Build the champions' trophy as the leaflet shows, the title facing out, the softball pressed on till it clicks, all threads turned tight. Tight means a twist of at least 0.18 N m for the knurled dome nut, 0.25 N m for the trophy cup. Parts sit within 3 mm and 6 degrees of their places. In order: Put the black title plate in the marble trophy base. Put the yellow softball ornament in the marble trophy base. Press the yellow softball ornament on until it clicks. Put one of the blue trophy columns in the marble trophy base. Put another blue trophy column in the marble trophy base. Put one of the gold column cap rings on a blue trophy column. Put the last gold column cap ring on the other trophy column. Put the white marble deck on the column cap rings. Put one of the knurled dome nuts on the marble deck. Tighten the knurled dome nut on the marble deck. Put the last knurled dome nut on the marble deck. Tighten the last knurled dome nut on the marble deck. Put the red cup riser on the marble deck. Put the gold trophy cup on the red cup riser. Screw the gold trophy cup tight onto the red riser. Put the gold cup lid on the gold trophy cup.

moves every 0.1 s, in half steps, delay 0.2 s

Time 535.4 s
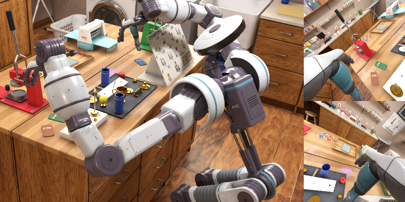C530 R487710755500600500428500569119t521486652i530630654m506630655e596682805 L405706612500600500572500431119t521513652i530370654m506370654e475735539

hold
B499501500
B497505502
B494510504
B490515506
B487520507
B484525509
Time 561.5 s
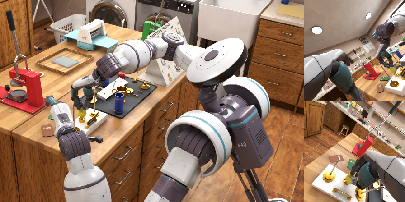C530 R442740640500600500410500544004t522546652i533571654m509571654e539694719 L429713568463566565533575443119t521514652i530370654m506370654e495795476

Rm500502501
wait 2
R500504500
R500510500
R500512500
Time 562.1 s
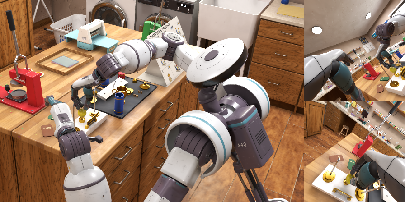C530 R442740640500600500410500544010t521543654i533573655m509573654e539695719 L429713568463566565533575443119t521514652i530370654m506370654e495795476

R500512500
R500514498
R500516498
R500520498
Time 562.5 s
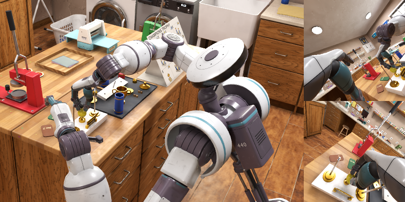C530 R442742640500600500410500544009t521543654i533573655m509572653e539696719 L429713568463566565533575443119t521514652i530370654m506370654e495795476

R500524498m501503503
R500528498
R500530498m501504504
Rt500501500m501504505
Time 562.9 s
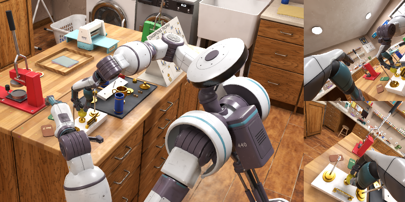C530 R442743641499600501410499544009t521543654i533573655m509571652e539696719 L429713568463566565533575443119t521514652i530370654m506370654e495795476

R503530496m501505505
Rm500505506
R496502501500500500500t500501499m500506506
hold
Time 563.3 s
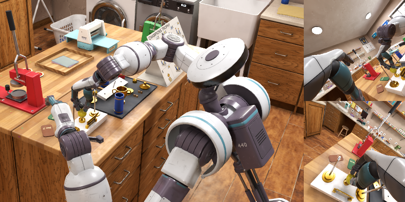C530 R442743641499600501410498544009t521543654i533573655m509571652e539696719 L429713568463566565533575443119t521514652i530370654m506370654e495795476

Rm501507504
Rm500499498
Rm500497497
Rt500499501m500496497
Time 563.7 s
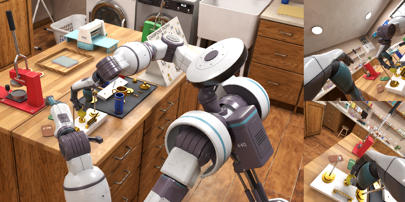C530 R441743641499600501410498544011t521544653i533573655m510577658e538696719 L429713568463566565533575443119t521514652i530370654m506370654e495795476

R500500500
R500476500t500499501
R502444502t500498501i500501500m499500499
R503416519t500495500i500504500m499504499e518454503
R508408538t500492500i500508500m500508500e529452511
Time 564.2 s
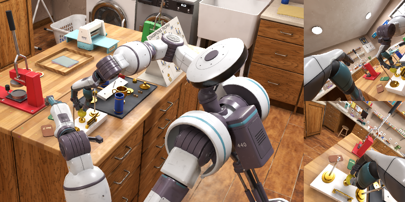C530 R441739641499600501410499544010t521543654i533573655m509573655e539694719 L429713568463566565533575443119t521514652i530370654m506370654e495795476

R512416563t500490500i500510500m500510501e543462523
R515434583t500489500i500511500m500511501
R516458600498500498500t500489500i500511500m500511500
R518470606t500489500i500511500m500511500
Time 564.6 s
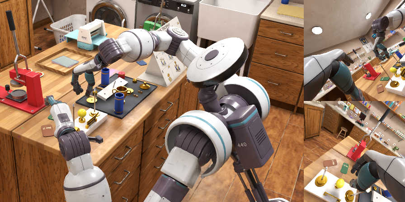C530 R443722650499600501410498544028t521534654i533582655m509582655e547686724 L429713567463566565533575443119t521514652i530370654m506370654e495795476

R519486608e568510545
R521492609m500504500e568508541
R521500611e565518539
R521506611e563524536
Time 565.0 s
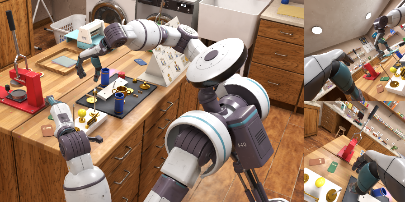C530 R447716673499600500410499544052t521522654i533594655m509594655e561688733 L429713568463566565533575443119t521514652i530370654m506370654e495795476

R521508611e562520532
R521508609e562520530
R521510609e557520525
R521510609e555522523
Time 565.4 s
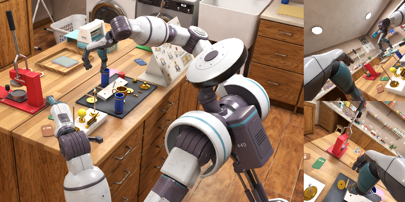C530 R451717696499600500410499544053t521521654i533595655m509595655e575693740 L429713568463566565533575443119t521514652i530370654m506370654e495795476

R519514610500502498500e549524520
R519514608e544518517
R518526602e544522515
R517540594500500500500e542528515
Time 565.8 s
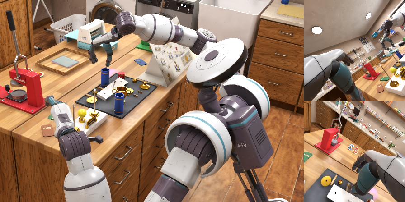C530 R455719719500600500410500544053t521521654i533595655m509595655e585697745 L429713568463566565533575443119t521514652i530370654m506370654e495795476

R513552571e535528512
R509560544
R503548521
R501538506
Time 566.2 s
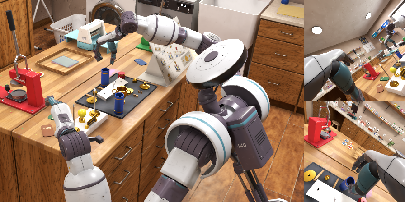C530 R458728736500600500410500544053t521521654i533595655m509595655e592703747 L429713568463566565533575443119t521514652i530370654m506370654e495795476

R500516498
R500506498
hold
hold
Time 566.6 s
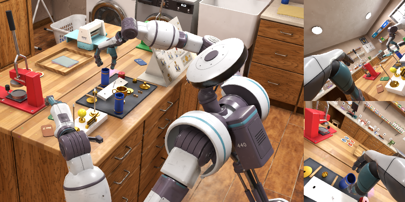C530 R459735738500600500410500544053t521521654i533595655m509595655e593706748 L429713568463566565533575443119t521514652i530370654m506370654e495795476

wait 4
R500500498
hold
hold
hold
R498522500
R498544502
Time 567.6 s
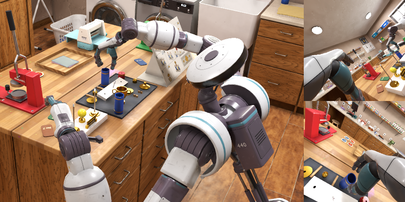C530 R459735738500600500410500544053t521521654i533595655m509595655e593706748 L429713568463566565533575443119t521514652i530370654m506370654e495795476

R498548502
R500534502500498500500t500504500i500498500m500498500
R500518500t500508500i500495500m500494500e504502501
Rt500511500i500491500m500491500
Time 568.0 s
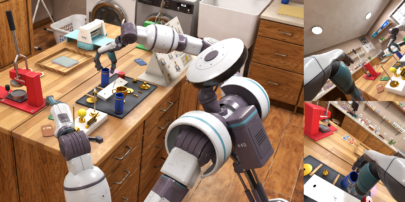C530 R458742738500600500410500544053t521521654i533595655m509595655e593710748 L429713568463566565533575443119t521514652i530370654m506370654e495795476

Rt500511500i500490500m500490500
Rt500501500i500489500 L500502500
Rt501504498i500499499m500498498
Rt501513496i500498498m500496497
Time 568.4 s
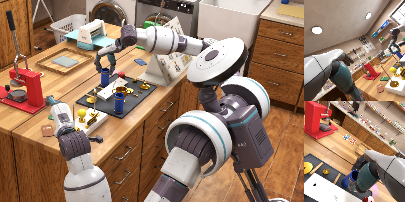C530 R458743738500600500410500544038t521529654i534587655m509588656e594709748 L429713568463566565533575443119t521514652i530370654m506370654e495795476

Rt502521495i499497498m500495497
Ri499493499m500492498
hold
Rt501516496i499491498
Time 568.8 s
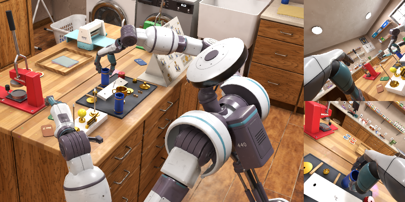C530 R458744738500600500410500544036t522531653i534587654m509588654e594709748 L429713568463566565533575443119t521514652i530370654m506370654e495795476

R500496500
R501470496
R498440488
R493422467
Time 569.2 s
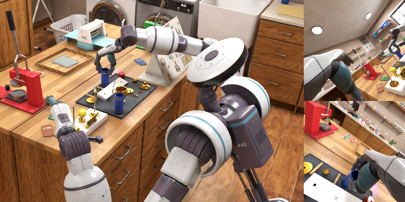C530 R458743738500600500410500544036t522531653i534587654m509588655e594709748 L429713568463566565533575443119t521514652i530370654m506370654e495795476

R489422444e469456489
R484434423e462456486
R482446410e458464485 Le498500500
R479460402e452470482
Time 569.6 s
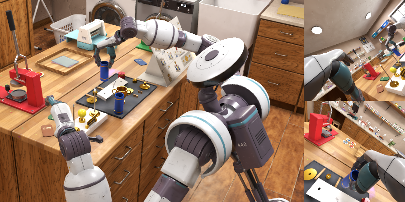C530 R457728730500600500410500544036t522531653i534587654m509588655e588701746 L429713568463566565533575443119t521514652i530370654m506370654e496795477

R480470400e449472480
R478466397e447470477
R480470398e443472475
R480466398e446470473
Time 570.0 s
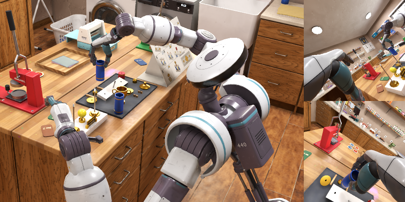C530 R453719709500600500410500544036t522531653i534587654m509588655e577695742 L429713568463566565533575443119t521514652i530370654m506370654e494795476

R480470398e442468469
R480474398e443470467
R478470397e439470462
R480470398e440466458
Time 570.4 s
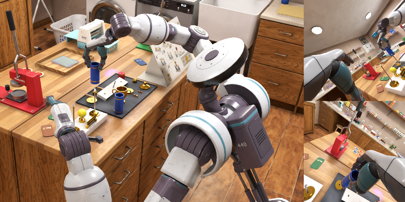C530 R449713687500600500410500544036t522531653i534587654m509588655e565688735 L429713568463566565533575443119t521514652i530370654m506370654e495795476

R480470396e440464454
R480468396e439466450
R480472398e440466446
R480470400500500502500
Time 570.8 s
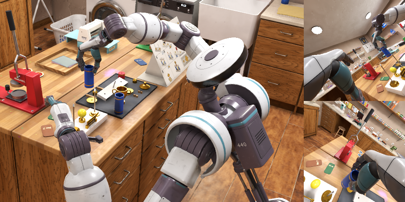C530 R445707665500600500410500544036t522531653i534587654m509588655e552681725 L429713568463566565533575443119t521514652i530370654m506370654e495795476

R480470398
R480470398
R480472398e446464431
R481478406e454466434
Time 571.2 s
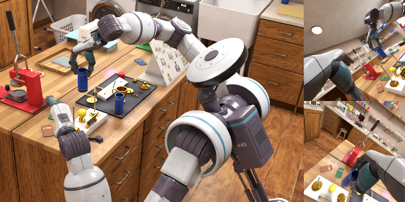C530 R441701644500600500410500544036t522531653i534587654m509588655e540674713 L429713568463566565533575443119t521514652i530370654m506370654e495795476

R485488419e460476443
R490510438
R491536456
R494566477
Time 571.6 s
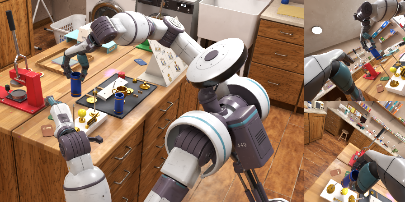C530 R437697625500600500410500544036t522531653i534587654m509588655e531669700 L429713567463566565533575443119t521514652i530370654m506370654e495795476

R498588489e487540508
R500602498e492544515
R500604500e491552517
R500594500e492550515
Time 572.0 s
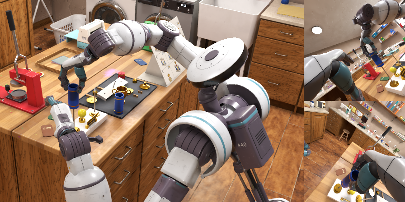C530 R436712620500600501410500544036t522531653i534587654m509588655e528677701 L429713568463566565533575443119t521514652i530370654m506370654e495795476

R500580500e494540511
R500554500
R502532500
R502512500
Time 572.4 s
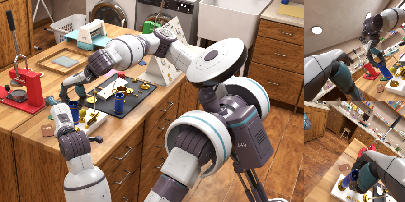C530 R436731620500600500410500544036t522531653i534587654m509588655e526686703 L429713568463566565533575443119t521514652i530370654m506370654e495795476

hold
hold
R500500500
hold
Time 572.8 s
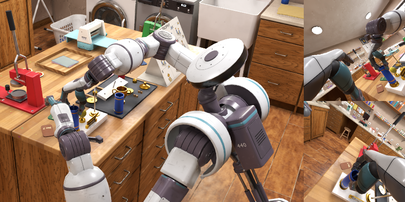C530 R436733620500600500410500544036t522531653i534587654m509588655e526687704 L429713568463566565533575443119t521514652i530370654m506370654e495795476

hold
R500502500502500500500
R498506500504500501500
R498508498504500501500
R500506498
R500506498
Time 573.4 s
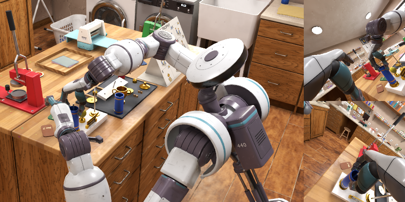C530 R436734620499600502410499544036t522531653i534587654m509588655e526687703 L429713568463566565533575443119t521514652i530370654m506370654e495795476

R500506500
R500506500
R500508500
R500508500
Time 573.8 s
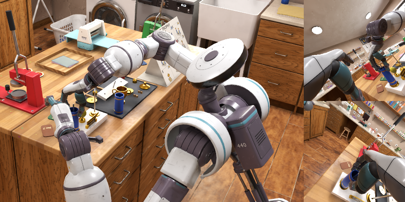C530 R436736620499600502410498544036t522531653i534587654m509588655e526687703 L429713568463566565533575443119t521514652i530370654m506370654e495795476

R500508500
Rt500516496m500491497
hold
hold
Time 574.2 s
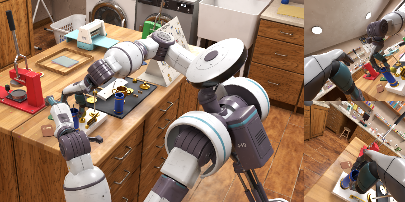C530 R436737620499600502410498544036t522531653i534587654m509588655e525688703 L429713568463566565533575443119t521514652i530370654m506370654e495795476

R500504500t500508499i499496500m500495499
Rt501500500i500501500m500500501
Rm500501500
Rt500499500i500501500
Rm500501500
R500496500t500499500i500501500m500501500
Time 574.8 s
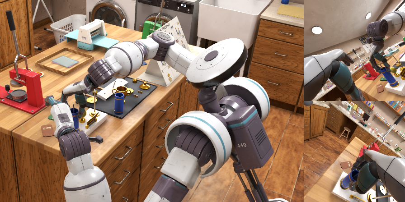C530 R436737620499600502410498544039t522530653i534588654m509589655e525688703 L429713568463566565533575443119t521514652i530370654m506370654e495795476

R502472502t500495500i500505500m500505500
R507446507t500497500i500502500m500501500e512468502
R519432521t500495500i500503500m500503500e526460514
R532432538t500495500i500503500m500503500
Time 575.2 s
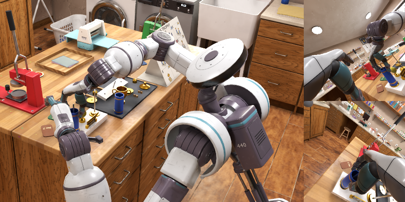C530 R436734620499600502410498544045t522527653i534592655m509593655e526685703 L429713568463566565533575443119t521514652i530370654m506370654e495795476

R548448556
R558458570e565486561
R564474579498500498500e574496569
R568482580e578500567
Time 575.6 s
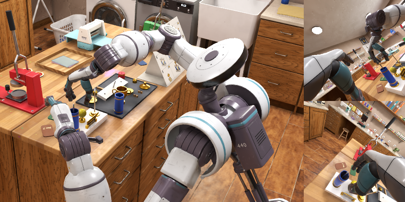C530 R444721629499600502410498544053t521522653i534595655m509595655e537681713 L429713567463566565533575443119t521514652i530370654m506370654e495795476

R568492580e580512567
R568496580e583514564
R568500582498500498500e590514561
R568502582e592518557
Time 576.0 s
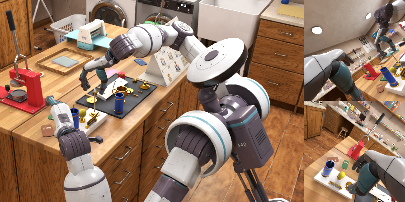C530 R458718646499600502410498544054t521521653i534595655m509596655e554682727 L429713568463566565533575443119t521514652i530370654m506370654e495795476

R568508580498502498500e591526553
R565516577e592524547
R556532568
R546546556
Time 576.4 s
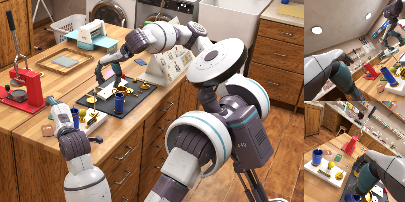C530 R472719663499600500410499544054t521521653i534595655m509596655e574687739 L429713568463566565533575443119t521514652i530370654m506370654e495795476

R531558537
R517562521498500498500
R507550507
R502530500e504510503
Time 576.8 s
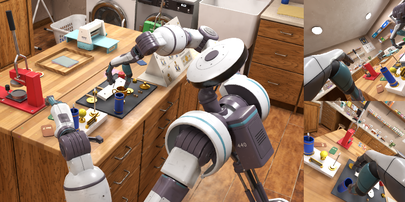C530 R481729673500600500410500544054t521521653i534595655m509596655e585695744 L429713568463566565533575443119t521514652i530370654m506370654e495795476

R500512498
hold
hold
hold
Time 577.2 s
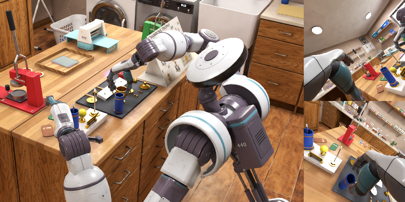C530 R482734674500600500410500544054t521521653i534595655m509596655e586697745 L429713568463566565533575443119t521514652i530370654m506370654e495795476

hold
R500516500
R500532500
R500540500
R500536500
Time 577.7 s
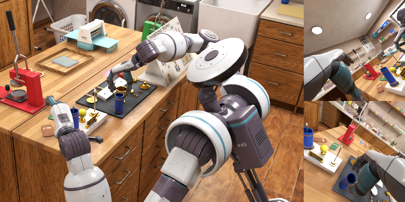C530 R482738674500600500410500544054t521521653i534595655m509596655e586699745 L429713568463566565533575443119t521514652i530370654m506370654e495795476

R500528500
R500520500t500503500i500498500m500497500
Rt500506500i500494500m500494500
Rt500509500i500491500m500491500
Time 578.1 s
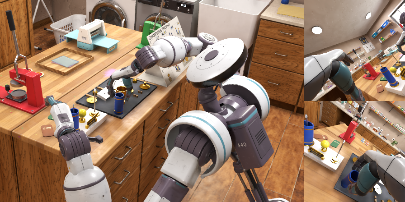C530 R482744674500600500410500544053t521522653i534595655m509595655e586702746 L429713568463566565533575443119t521514652i530370654m506370654e495795476

R500500500t500511500i500490500m500490500
Rt500510500i500490500m500489500
Rt500501499i499498499m500498499
Rt501508498i499497499m499497498
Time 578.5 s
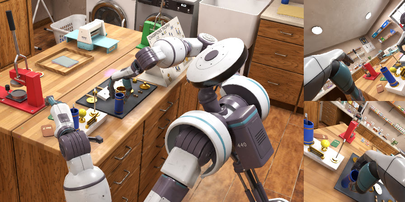C530 R482744674500600500410500544037t521529654i534586655m510586656e586703746 L429713568463566565533575443119t521514652i530370654m506370654e495795476

Rt502516496i499494498m499494497
Rt502518496i499492498m499493497
Rt501518496i499490498m500491497
hold
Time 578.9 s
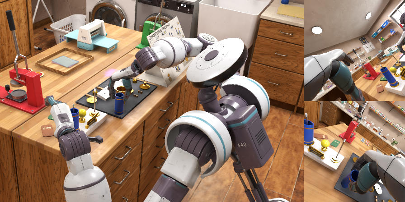C530 R482744674500600500410500544036t522530653i534586655m509586655e586703746 L429713568463566565533575443119t521514652i530370654m506370654e495795476

R500494500
R500468500t502518496e502478498
R498438500e499462496
R495412495e493450491 Le498500500
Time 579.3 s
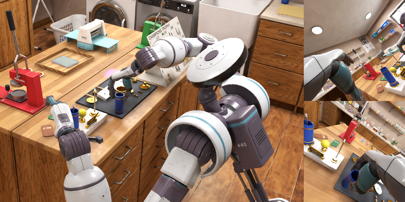C530 R482742674500600500410501544035t521530653i534585655m509585654e586701745 L429713568463566565533575443119t521514652i530370654m506370654e495795476

R489402490e486448488
R478396486e469446479
R466400482e461444476
R454408472
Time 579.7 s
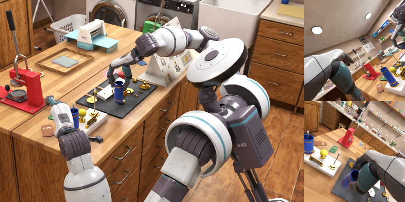C530 R479722672500600500410500544035t521530653i534585655m509585654e583690743 L429713568463566565533575443119t521514652i530370654m506370654e495795476

R443416467
R433432461
R430442458e431456452
R435458461
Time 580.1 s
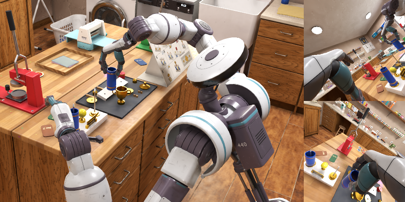C530 R468704666501600500410501544035t521530653i534585655m509585654e569680735 L429713568463566565533575443119t521514652i530370654m506370654e495795476

R446474467
R459502475
R470528483
R483562491
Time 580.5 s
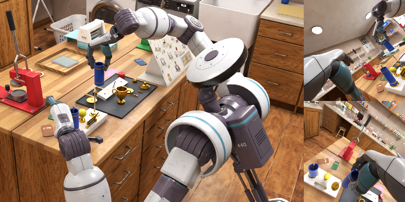C530 R456699658501600500410501544035t521530653i534585655m509585654e558675727 L429713567463566565533575443119t521514652i530370654m506370654e495795476

R492586497e498538514
R500602500e499546516
R502602502e501552518
R500592502e498550514
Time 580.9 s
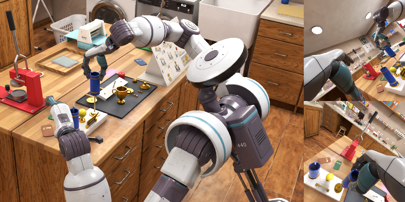C530 R454715657501600500410501544035t521530653i534585655m509585654e556683728 L429713568463566565533575443119t521514652i530370654m506370654e495795476

R500578500e502538512
R500554498500498500500
R500530498
R500512500
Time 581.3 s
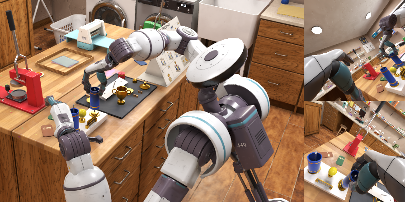C530 R454732657501600500410501544035t521530653i534585655m509585654e556691731 L429713568463566565533575443119t521514652i530370654m506370654e495795476

hold
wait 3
R500502500
R500506500498500502500
R502508500
